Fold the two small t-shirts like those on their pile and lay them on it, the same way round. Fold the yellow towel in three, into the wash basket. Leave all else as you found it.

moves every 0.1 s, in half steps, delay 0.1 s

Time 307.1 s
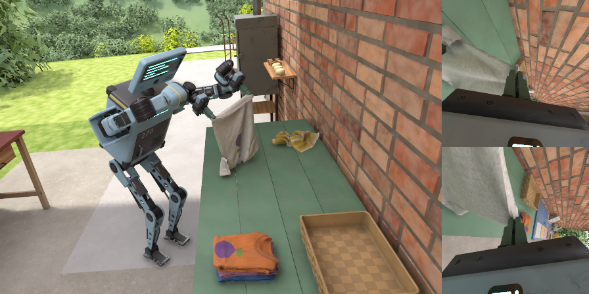C527 R476654625558555440539417461003e398623594 L525644675559555441539417461003e489661767

R538510505505498504500 L538518505505500504500
R531510485507498507500 L532522487507498507500
R526512467509500506500 L530530469509498509500
R523514457509500506500 L527538459509500509500e511498460
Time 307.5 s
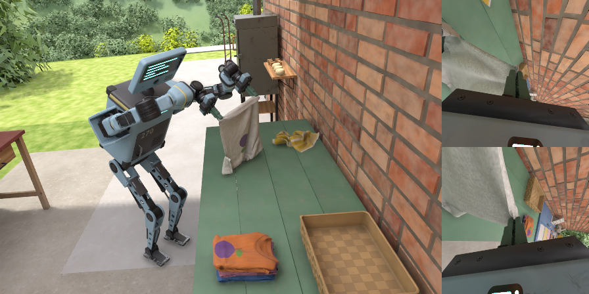C527 R484656626557559443542419458003e402626599 L533647676557559443542419459003e489662767

R524516451509500509500e493510483 L525542455507500507500
R523516452509500509500 L525542455507500507500
R523518457507500507500 L526542460509500509500
R524524461507500507500 L525540463509500509500
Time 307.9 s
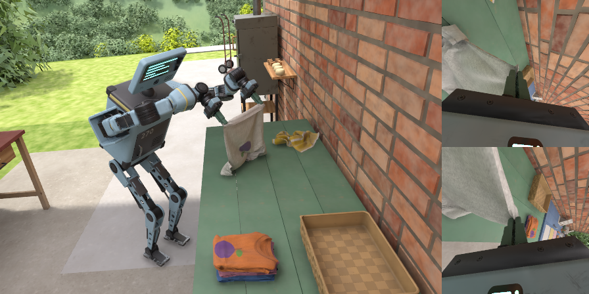C527 R489659615553567447547425453003e401628596 L539657666553567447547425453003e491662758

R523526464509500509500 L525538465507500507500
R523526464507500507500 L525540465507500507500
R523530464507500507500 L525540465507500507500
R522534465507500507500 L525540465507500507500
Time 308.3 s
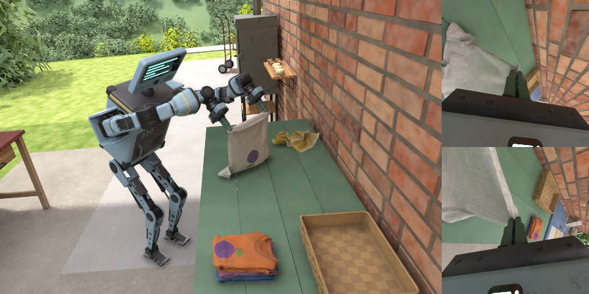C527 R495665607549572451551431448003e402632594 L545666658548573451552431449003e492663748

R523536467507500507500 L525540465507500507500
R525538465507500507500 L525540465507500507500
R525542465509500509500 L523540467507500507500
R523544467509500509500 L523542467507498507500
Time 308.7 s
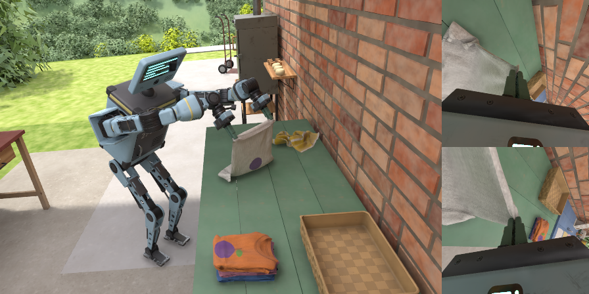C527 R500673600544578455555437444003e405638595 L550675650544578455555437445003e492663738

R521546468507498507500 L523542467509498509500
R521544468506500505500 L522540469507500507500
R518538473506500505500 L516532474506500505500
R513528484503500505500 L512524482505500504500
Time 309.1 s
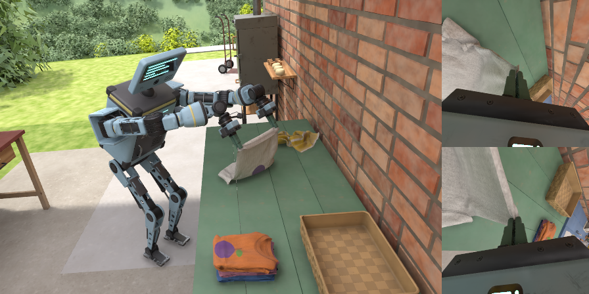C527 R505683593540583460558444441003e408644597 L555684643540583460559444442003e491663726

R506514491 L506512491
hold
L501500502
R498500501501500502500
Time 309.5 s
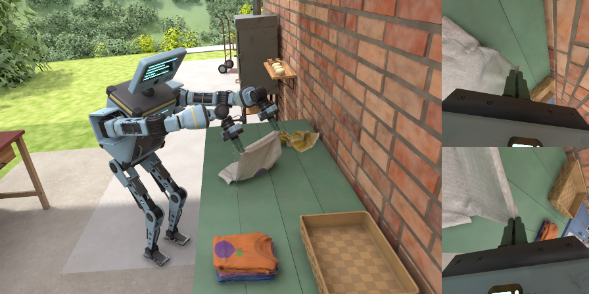C527 R506686591539583461559445441003e409646599 L556686642539584461559445441003e490662721

hold
R500500500
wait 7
L498500501
R498500501 B501500500
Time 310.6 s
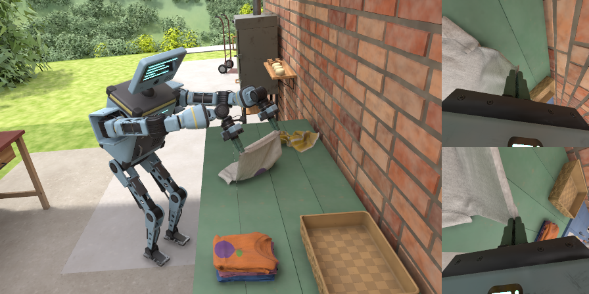C527 R506686591538584461559445441003e409646600 L556686642539584461559445441003e490662721

R495500503 L497500502 B503500500
R495500503 L495500503 B504500500
R495500503 L495502503501500502500 B504499500
R492500506 L492500506 B504499501
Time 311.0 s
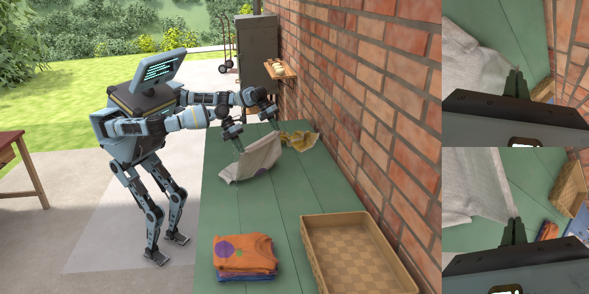C527 R506686591538584461559445441003e410646598 L556686642539584461559445441003e491663722

R490500507 L490498507 B505499501
R489500508 L490500510 B507499500
R489500508 L490502510 B508499500
R489502508 L489502508 B508499500
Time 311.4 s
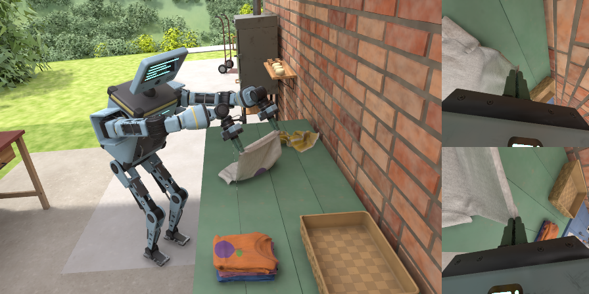C527 R506686591538584461559445441003e410645595 L556686642539584462560446441003e493664723

R486500512 L487500509 B508499501
R485498513 L485498513 B509499501
R482500513 L483500514 B511499501
R482502513 L484502511 B512499500
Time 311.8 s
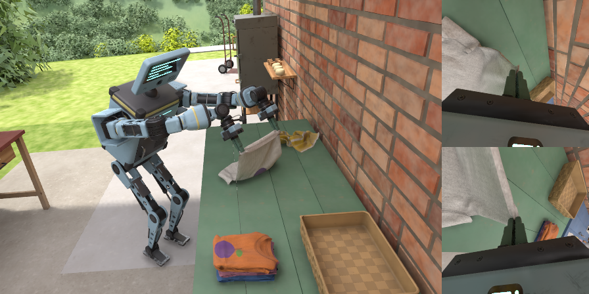C527 R506686592538584461559445441003e412645590 L556686642539584462560446441003e496665725

R482502513 L484502511 B512499501
R481500515 L480500514 B512498501
R478500518 L478500518500502500500 B513498501
R478500518 L477500516 B513498501
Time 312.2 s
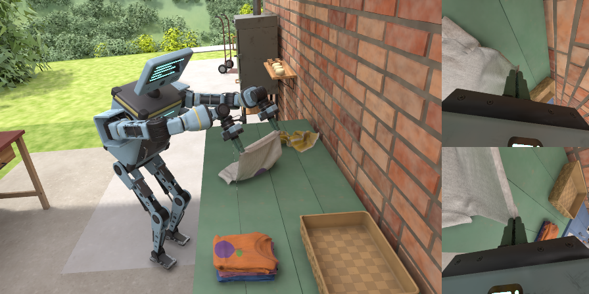C527 R506686591539584461559445441003e414644584 L556686642539584462560446441003e501667726

R480502517503502500500 L480502517 B514499501
R477500519 L478502518e501500526 B515499501
R477500519 L478500518 B515498501
R477500519 L475500517 B515498501
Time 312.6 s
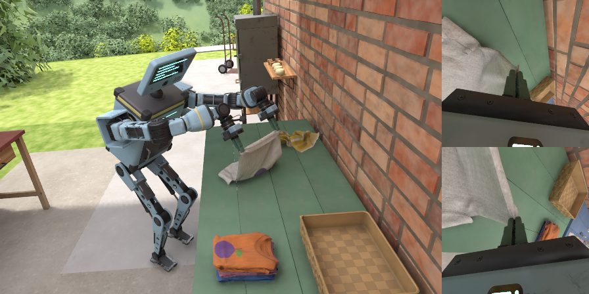C527 R506686592538584462559446440003e417644577 L556686642539584461560445441003e505668729

R474502518 L474500518 B516498501
R473500521 L475500520 B517498501
R476500521 L478502520 B517498501
R475500520 L475500520 B516498501
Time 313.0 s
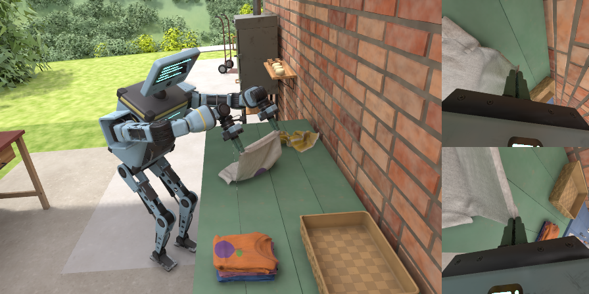C527 R506686592539584462559446441003e420643570 L556686642539584461560445441003e510670730

R473500521 L473498521 B516498501
R471500522 L472500519 B517498501
R473500521 L475502520501502502500 B518498501
R475500520500502500500 L475502520 B518498501
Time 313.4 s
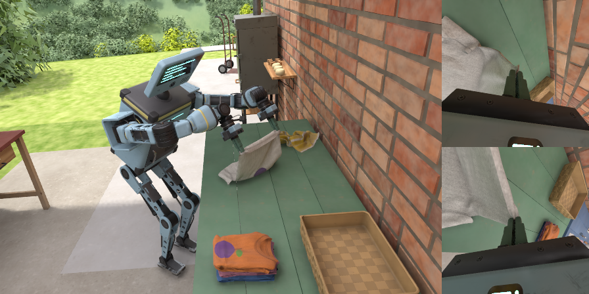C527 R506686592539584462559446441003e425642564 L556686642539584461560445441003e515671731

R473500521 L475500520 B517498501
R471500522 L473500521 B517498501
R471500522 L473500521 B517498501
R474500522 L475500520 B517498501
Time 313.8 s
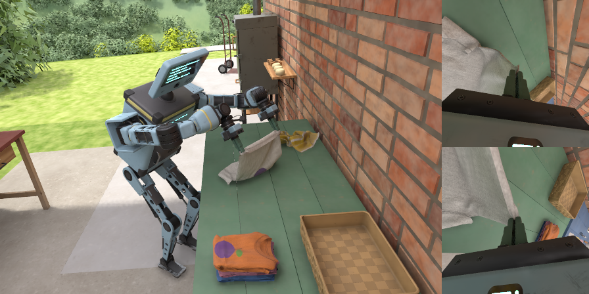C527 R506686591539584461559445441003e430642558 L556686642538584461560446441003e520671732

R475500520 L475500520 B517498501
R473500521 L473500521 B517498501
R473502521 L475502520 B516498501
R475502520 L475502517 B516498501
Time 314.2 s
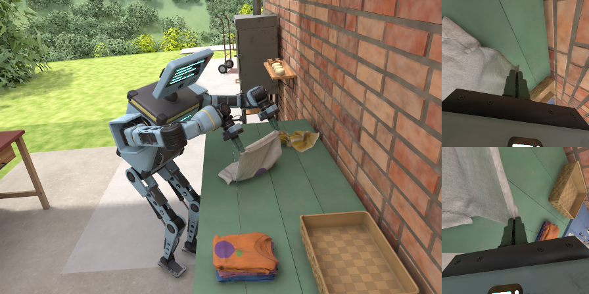C527 R506686591539584461559445441003e435641553 L556686642538584462560446441003e524672733

R476500521 L476500518502502499500 B516498501
R476500518501502502500 L476500518 B515498501
R476500518 L476500518 B515498501
R476500518 L478500517 B515498501
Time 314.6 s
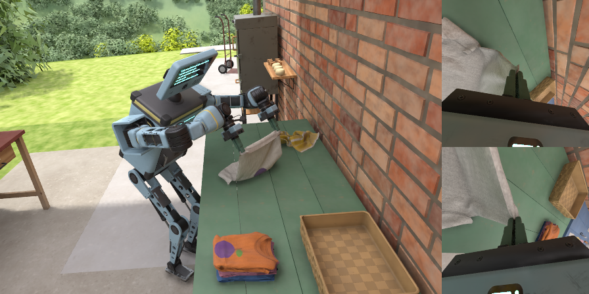C527 R506686591538584461559446440003e441641549 L556686642539584462559446441003e528672733

R478500517 L480500516 B514498501
R480500516 L480500516e494492521 B513499501
R479500516e502490506 L479500516 B512499500
R481500518 L481500515 B512499500
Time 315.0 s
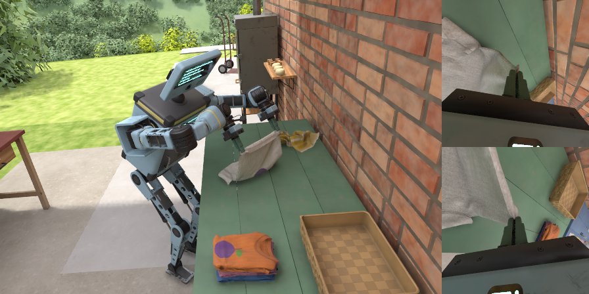C527 R506686591538584462559446440003e446640546 L556686642539584462559446441003e531671734

R481500515 L482500512 B512498501
R483500511 L483500511 B511498501
R485500510 L485500510 B510499501
R484500513 L486500512 B509499500
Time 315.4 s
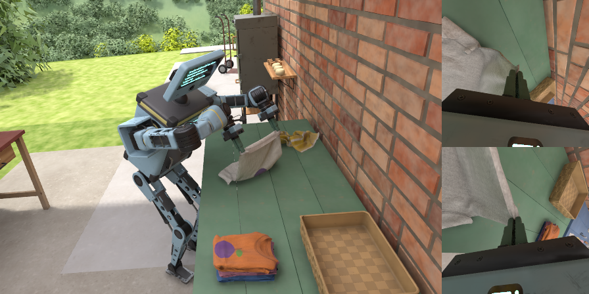C527 R506686591538584462559446441003e451639543 L556686642539584462560446441003e533670734

R487500513 L487500513 B509499500
R489500509 L488500511 B508499501
R488500508 L489500505 B507499501
R488500508 L490500507 B506499500
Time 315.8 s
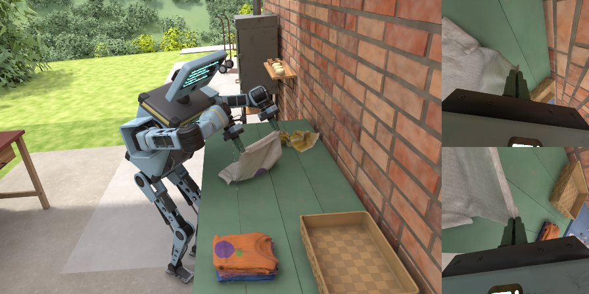C527 R507686591538584462559446441003e454639542 L556686642539584462560446441003e535670734

R490500507 L491500508 B505500500
R494500506 L494500506 B504500500
R494500506 L495500503 B503500500
R495500503 L497500502 B503499500
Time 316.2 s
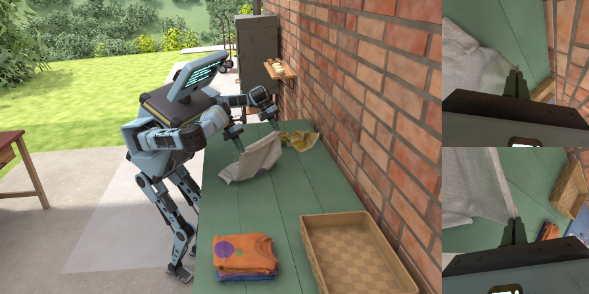C527 R506686591538584462559446441003e457638541 L556686642539584462560446441003e536670734

L497500502
hold
hold
hold
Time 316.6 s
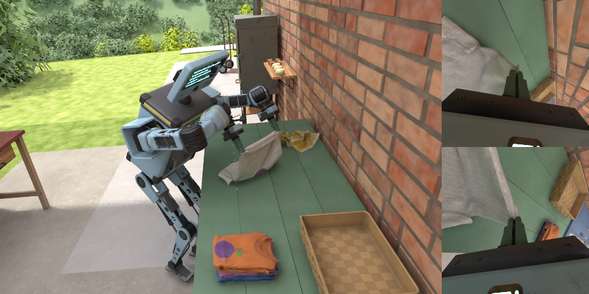C527 R506686591538584462560446441003e457638540 L556686642539584462560446441003e537669734

hold
hold
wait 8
R506508494501500502500e494492494 L506508494502500503500
R512518485505500504500e488484493 L514518486505500504500
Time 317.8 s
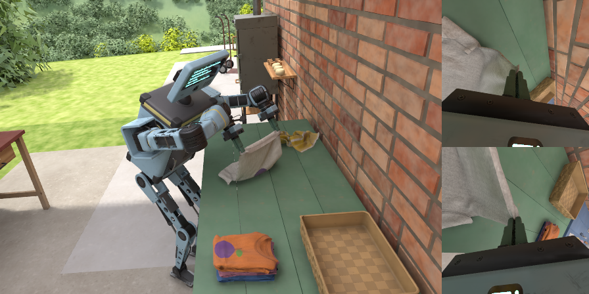C527 R506686591538584462559446441003e457638540 L556686642539584462560446441003e537669734

R521528477507500507500e488500486 L522528476507500507500
R526534471508500509500e492518484 L528534470508500509500
R528540467509500511500 L529538468508500509500
R528540467511500509500 L529540468508500509500
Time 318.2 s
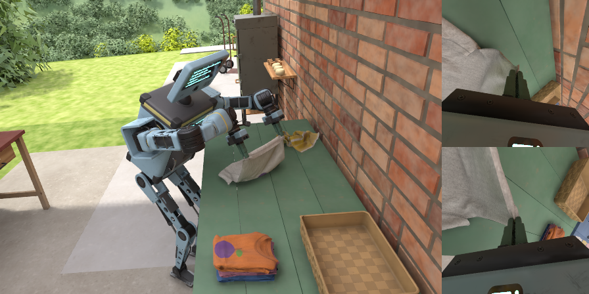C527 R511692586533588466562452438003e455639538 L561693636533588467563453438003e539672727

R528540467510500508500 L528538470510500508500
R527540468510500508500 L528538470510500508500
R527540468508500509500 L529540468508500509500
R527540468508500509500 L529540468508500509500
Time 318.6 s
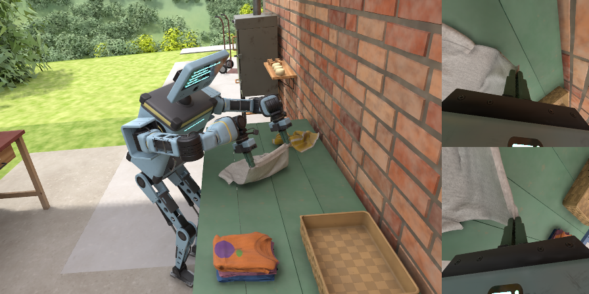C527 R517701579527592473565462435003e454645534 L568701629527592473565461435003e542675718

R528540470508500509500e497538492 L528540470508500509500
R527540468510500508500e498540494 L528538470508500509500
R527542468510500508500 L528540470508500509500
R527542468508500509500 L530542468510500508500
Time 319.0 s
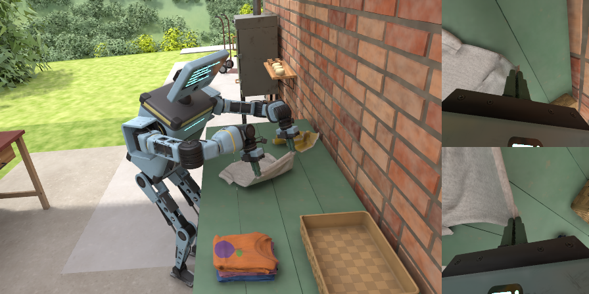C527 R523710572521596479567471432003e454653533 L574710623521596479568471433003e543678708

R527540468508500509500 L529538468510500508500
R526542466508500509500 L528542470508500509500
R526544466508500509500 L528542470508500509500
R527542468510500508500 L528542470508500509500
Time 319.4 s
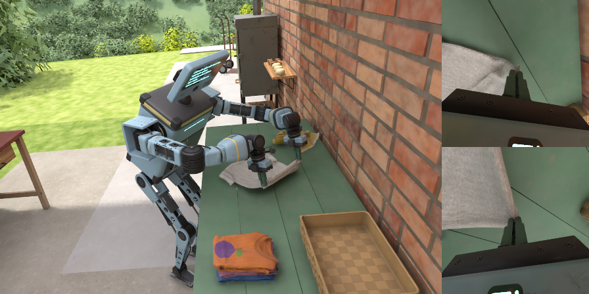C527 R529719565514598485569480431003e455659534 L580719616514598485569480431003e544679696

R525542469510500508500 L528542470508500509500
R523542470508500509500 L527540472510500508500
R523542473509500511500 L526540473510500508500
R522540476509500511500 L522540476510500508500
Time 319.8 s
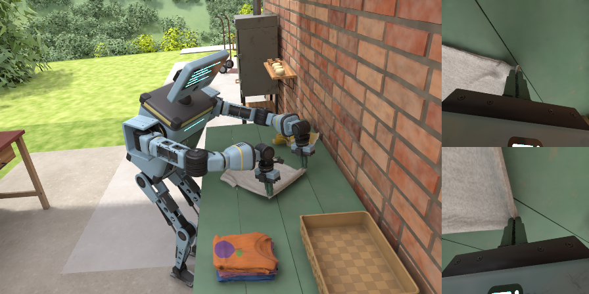C527 R535728558507599492570490430003e457665537 L586728610507599492570490429003e542679681

R517532479509500511500 L519534482511500509500
R511522488510500508500 L512524489511500509500
R504512495506500506500 L505512497506498506500
hold
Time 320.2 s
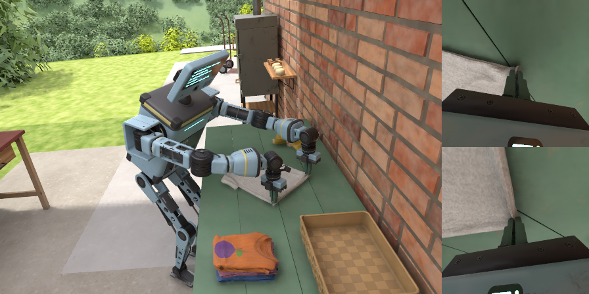C527 R538734555501600499571499429003e462669544 L589735606501600499570499429003e538676664

hold
hold
hold
E500502
E500518
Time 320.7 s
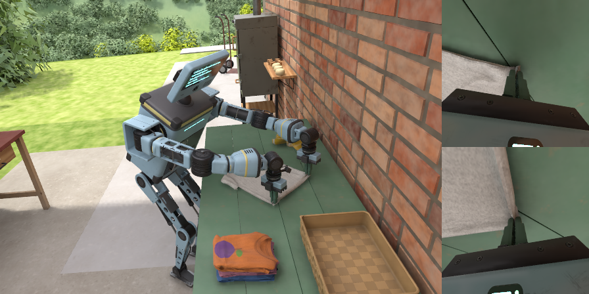C527 R538735555500600500571500429003e462670545 L589735606500600500571500429003e537676663

E500541
E500561
L500500500 E500561
E500542
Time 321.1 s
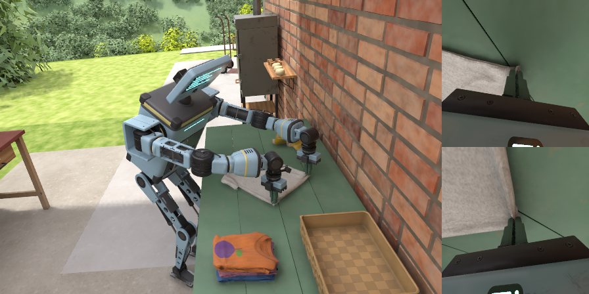C527 R538735555500600500571500429003e462670545 L589735606500600500571500429003e537676663

hold
hold
hold
hold
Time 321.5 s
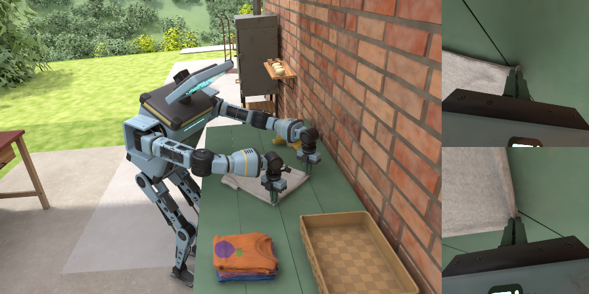C527 R538735555500600500571500429003e462670545 L589735606500600500571500430003e537676663

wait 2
R502500496498500497510 L503500498499502498510
R507498493496500493520 L506498494495502496520
R509496492494500494500 L507498493494500494500
R508496494494500494512 L507498493497500495516
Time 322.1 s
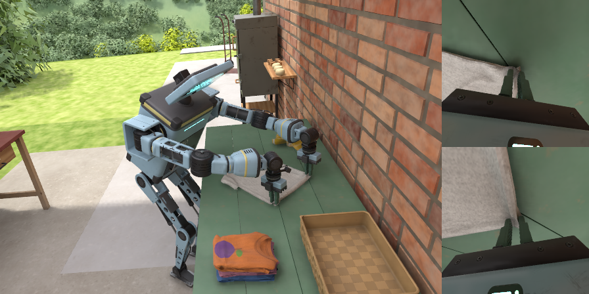C527 R539735554502600498571497429022e462669544 L590735605502600498570497429018e537676664

R508498494494500494500 L507498493497500495500
R506496491495500496500 L508494490494500494500
R507484496498498497500 L506484494
R506470498498498497500 L504470495496498498500
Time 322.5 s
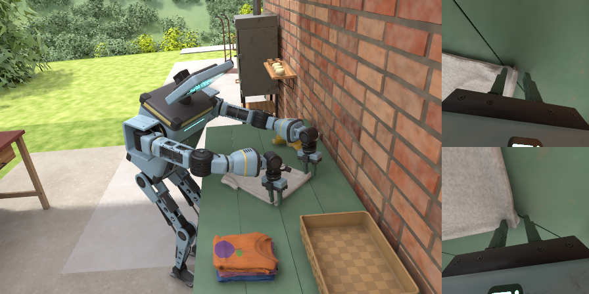C527 R540734553506600494570492429034e462669544 L592734604506600494570492429034e538676665

R503454498496496498500 L502454496496496498500
R501446497496494498500 L502446499498494497500
R499448496499490498500 L503450501499490498500
R497458495500484500500 L499462503498484501497
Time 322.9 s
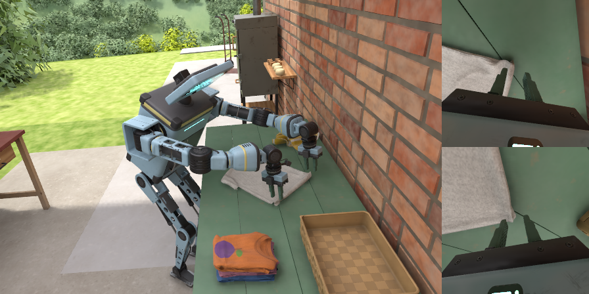C527 R541725552508599492572489432034e461664542 L592725603508599492572489431034e539673667

R494464494501480504500 L497468509499480503500
R488468496502476506500 L495470518502476503500
R481468493502476503500 L492470527503476505500e510484527
R474468493502476503500 L488474532503476505497e512490536
